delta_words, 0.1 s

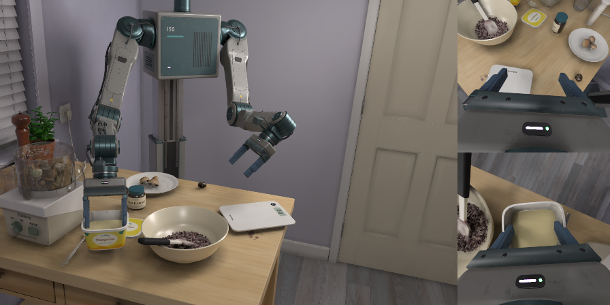R -303 591 1026, 10 87 -48, -98 0 -21, 85. L 67 532 1338, -68 67 -30, -41 0 91, 110. Camera 691, 2 34 94, 100 -5 0

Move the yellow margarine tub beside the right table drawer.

R right 5 up 16 away 61 ccw 1 open 6 L up 1 away 1 tipaway 0
